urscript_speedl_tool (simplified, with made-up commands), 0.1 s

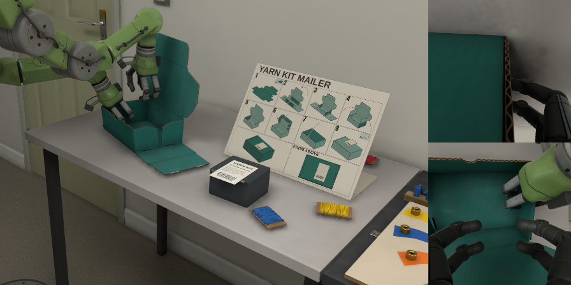R -212 514 1550, -11 98 17, -55 -20 81, 47, tips 18 -32 131, 18 32 131, -18 32 131, -18 -32 131. L -277 628 1606, 42 87 24, -56 5 83, 5, tips 18 11 128, 18 -10 129, -18 -11 129, -18 11 129. Base. Camera 642, 2 40 92, 100 -5 0

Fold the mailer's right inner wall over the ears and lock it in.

right: speedl(in_tool([0.024, -0.219, -0.040, 0.04, 0.02, 0.01]), a=5)
right: rq_move(159)
right: set_thumb([0.000, 0.000, 0.000])
right: set_index([0.000, 0.000, 0.000])
right: set_middle([0.000, 0.000, 0.000])
right: set_ring([0.000, 0.000, 0.000])
left: speedl(in_tool([0.000, 0.000, 0.000, 0.00, 0.00, 0.00]), a=5)
left: rq_move(255)
left: set_thumb([0.005, 0.015, 0.006])
left: set_index([0.000, -0.023, 0.012])
left: set_middle([0.000, -0.025, 0.012])
left: set_ring([0.000, 0.019, 0.014])
set_base([0.000, 0.000, 0.00])
